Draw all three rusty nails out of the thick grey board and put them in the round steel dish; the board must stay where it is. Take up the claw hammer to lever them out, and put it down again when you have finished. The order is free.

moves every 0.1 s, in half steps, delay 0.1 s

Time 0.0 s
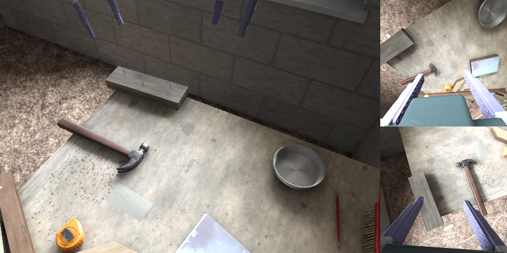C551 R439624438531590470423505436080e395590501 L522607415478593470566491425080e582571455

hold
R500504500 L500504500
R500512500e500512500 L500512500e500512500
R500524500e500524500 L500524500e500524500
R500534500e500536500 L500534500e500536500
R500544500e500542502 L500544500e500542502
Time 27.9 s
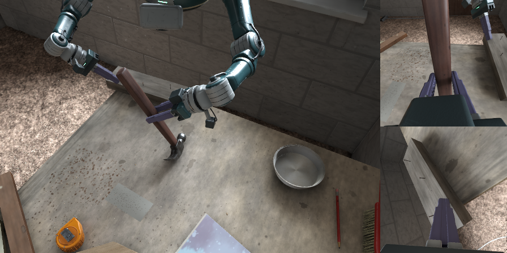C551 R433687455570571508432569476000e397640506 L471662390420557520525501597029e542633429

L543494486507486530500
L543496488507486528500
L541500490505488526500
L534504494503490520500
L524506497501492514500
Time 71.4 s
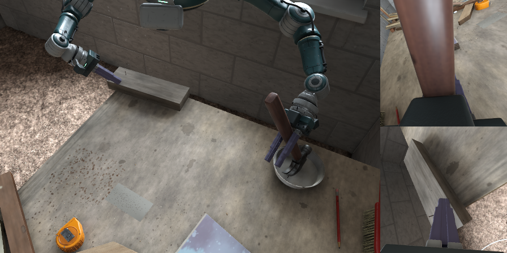C551 R435687454570571507432569475000e397640505 L554670354451554432436531570021e577620448

L502542494525488473500
L502540494525488475500
L506540496523488475500
L512538499523488477500
L516538503523488477500
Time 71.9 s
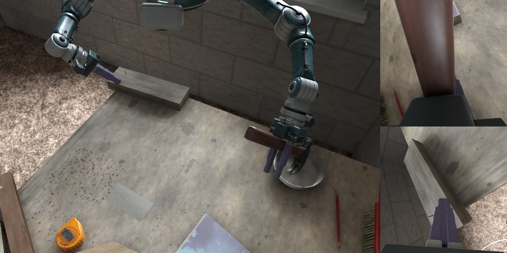C551 R435687454570571507432569475000e397640505 L555679352475578443436531570021e571620440

L520536509521488477500
L521530513519490479500
L521520515515494485500
L515506513508496490500
L507488512502500498500
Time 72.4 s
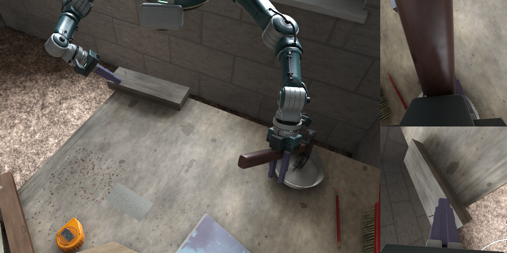C551 R435687454570571507432569475000e397640505 L560687353497590457436531570021e562622434

L504470510496502506500
L498452508489506512500
L490440504485510517500
L486432503483512519500
L484428503481512521500
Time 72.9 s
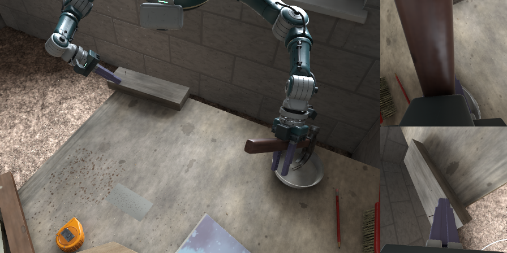C551 R435687454570571506432569475000e397640505 L561678355487586450435531569021e571617440

L484434505483510519500
L486444505485510517500
L490460504489508512500
L494472504494504506500
L498486504498502502500
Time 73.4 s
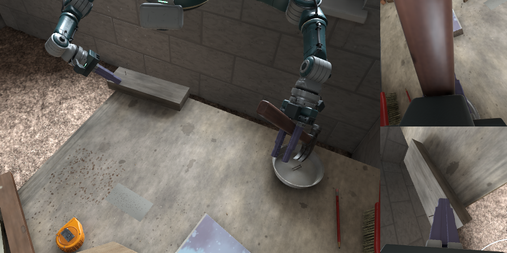C551 R435687454570571506432569475000e397640505 L557663355468572438435531570021e578609446

hold
hold
L500500504
L498498504
L487498511504506498500
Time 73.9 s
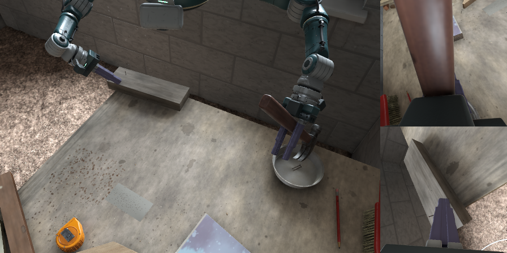C551 R435687454570571506432569475000e397640505 L557661355466570437435531570021e579608447

L475496519504510500500
L455494530504516502500
L436494541504524502500
L420490552504530504500
L407490562506534506500
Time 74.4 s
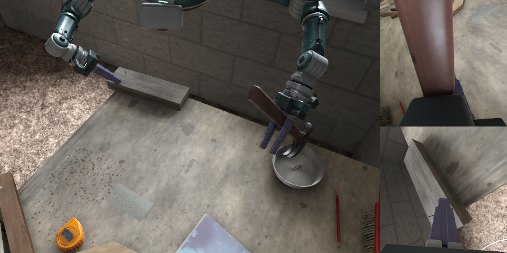C551 R435687454570571506432569475000e397640505 L547660360457569442443529577021e580605448

L403490566506534508500
L403490566506532508500
L405490568508530506500
L405490572508530506500
L407492572508530506500
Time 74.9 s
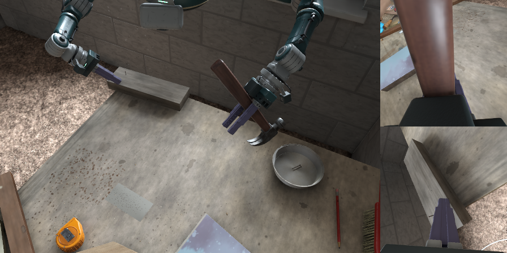C551 R435687454570571506432569475000e397640505 L522657376437566460465521591021e580603450

L409494574508530506500
L413494574508528504500
L412494576508526504500
L414494578508526502500
L416496578508526502500
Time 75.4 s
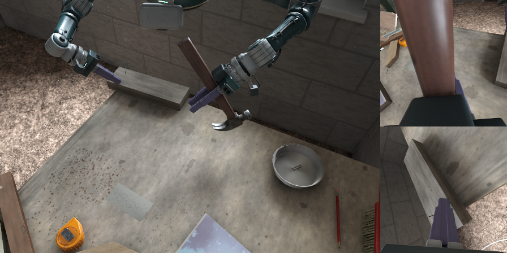C551 R435687454570571506432569475000e397640505 L497656395424563482488514598021e579607447

L420498578508524500500
L418498580510524500500
L422498581510524500500
L424500583508524498500
L424504585506524496500
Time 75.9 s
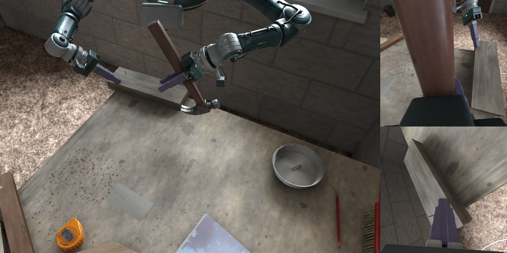C551 R435687454570571506432569475000e397640505 L475655416421561505511506599021e571620440

L426504585506524496500
L430504585506524496500e437534471
L432504587504522496500e431530473
L432506589502522494500e423530476
L434508587502522494500e419528482
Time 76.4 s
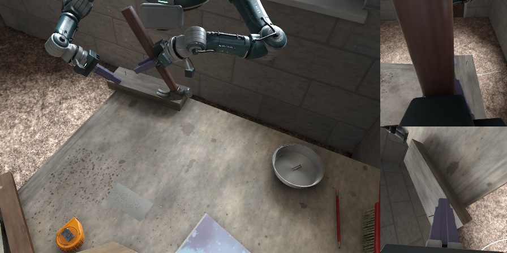C551 R435687454570571506432569475000e397641505 L455657439425561526532500595021e554631433

L434512585500518494500e418526488
L434514585498514494500e412524496
L438516579498510494500e416520502
L441518571498508492500
L451518556
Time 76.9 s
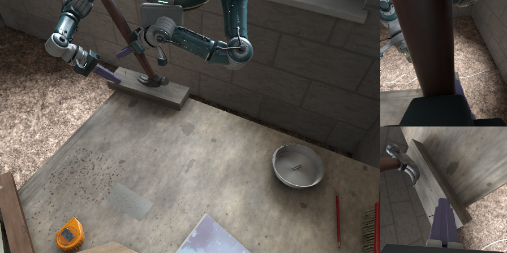C551 R435687454570571506432569475000e397641505 L437661462432563537547498588021e531638431

L460516542496500496500
L475514525
L485510513498500496500
hold
L498500502
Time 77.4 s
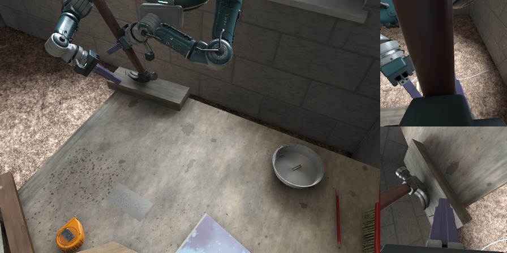C551 R435687454570571506432569475000e397641505 L428665472434564538548498588021e519641434

hold
L500500500496500496500
hold
L498498502
hold
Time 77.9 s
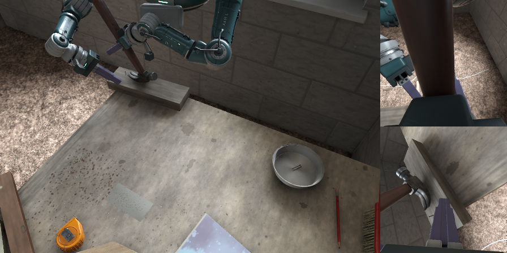C551 R435687454570571506432569475000e397641505 L428665472434565537548499588021e519641434

L496500502496500496500
L494502502492500494500
L490502506492498492500
L488502507494498492500
L486502509494500494500
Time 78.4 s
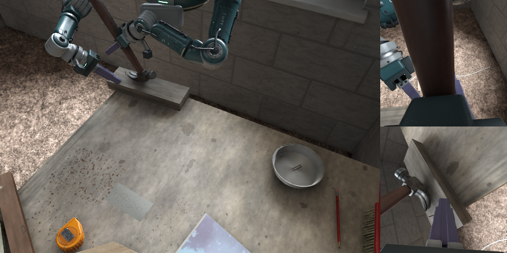C551 R435687454570571506432569475000e397641505 L427666473436568535548500588021e516641435

L484500509496500496500
L481500511
L481500511
L479498511
L479498511
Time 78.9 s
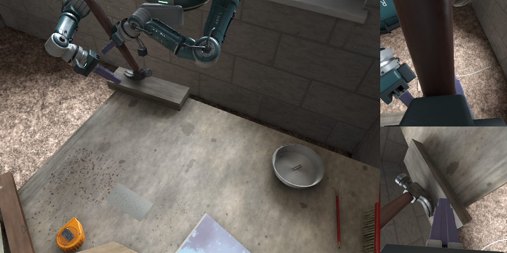C551 R435687454570571506432569475000e397641505 L422667475436569534548501588021e511640436

L479496511
L479498511
L482498509
L488498507
L494498504
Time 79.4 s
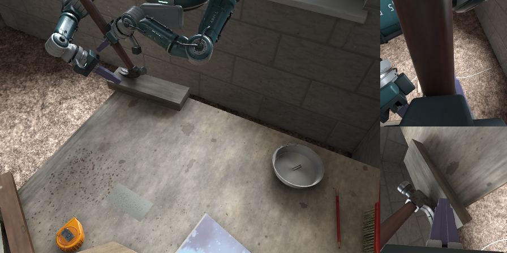C551 R435687454570571506432569475000e397641505 L417667478436569534548501588021e505640438

hold
hold
L502492500502502502500
L506486496504502506500
L512482493507500512500
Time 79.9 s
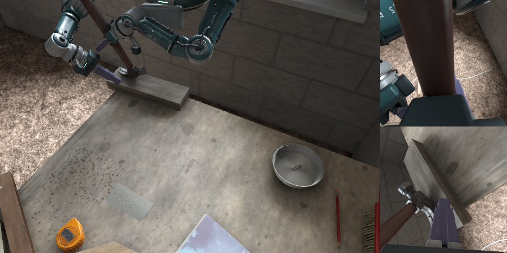C551 R435687454570571506432569475000e397641505 L417666478435567535548501588021e506640439

L514478493509500516500
L516476491511502519500
L516476491511500519500
L514480491509500516500
L512482493507500514500
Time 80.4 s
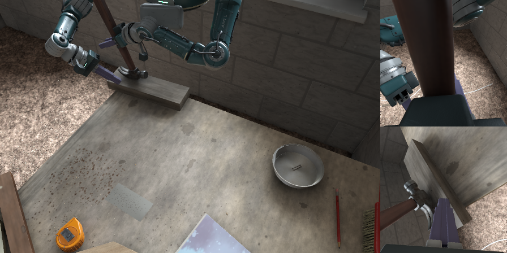C551 R435687454570571506432569475000e397641505 L422661475424550541548500588021e518645437

L510486494506500510500
L510490494504500508500
L510490494504502506500
L510490494504502506500
L512488493506500508500
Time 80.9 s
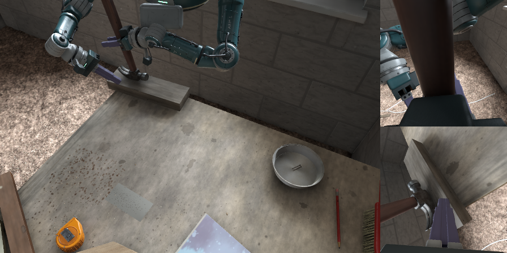C551 R434687454570571506432569475000e397641505 L424658474419540544548500588021e526646438

L516488491506500510500
L518488491506500508500
L518490491504500508500
L516490491504500508500
L516490491504500508500
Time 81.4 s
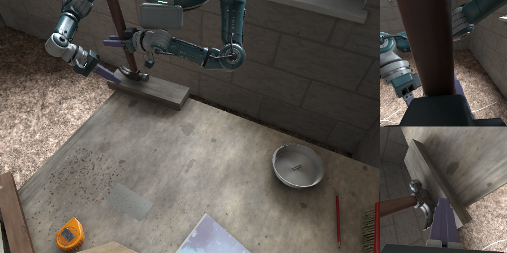C551 R435687454571571506433570475000e397641505 L427656473416530546548500588021e531647439

L517490489506500508500
L521490487506500508500
L521490487506500508500
L519492489504500508500
L512492495504500506500
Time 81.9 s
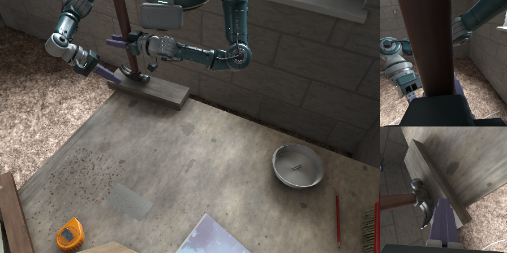C551 R435687454570571506432570475000e397641505 L430653471414520547548500588021e536648440

L506492498504500506500
L506492496504500508500
L506492496506500508500
L504494496504500506500
L502496498504500504500
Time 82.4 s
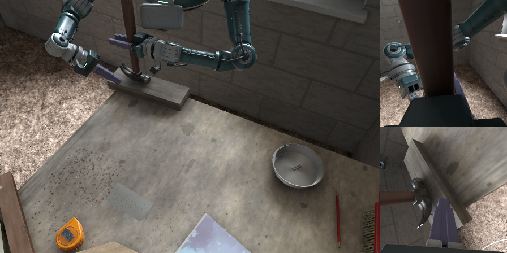C551 R435687454570571506432569475000e397641505 L433651469413511548548500588021e540650443

hold
L500500502
hold
hold
hold
Le497526532
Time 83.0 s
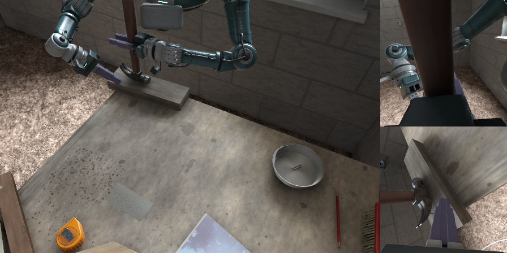C551 R435687454570571506432570475000e397641505 L433651469413510548548500588021e540650443

Le492538552
L498500504500500502500e487536555
Le486532553
Le481532555
L498496502e482524543
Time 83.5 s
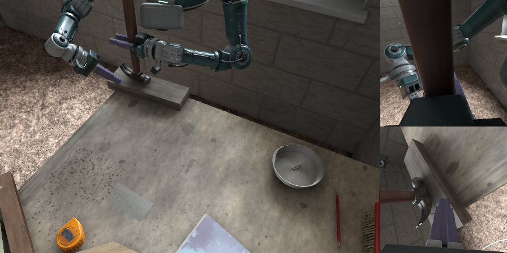C551 R435687454570571506432570475000e397640505 L433651469413510548548501588021e538657454

L498490500500500498500
L504484494496500494500
L515484485493498488500
L527484473491496484500
R488516507 L542486458489494481500
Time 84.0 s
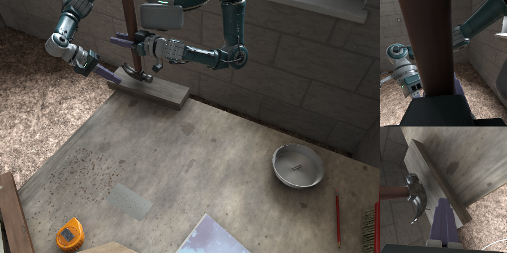C551 R435687454570571506432569475000e397641505 L435649467413515547548500588021e536659456

R486508507 L555488442489490481500
R486498507 L565492431491484486500
R490480506 L571496427492478490500
R492458500 L578498419492474490500
R482442497 L576498415492474492500
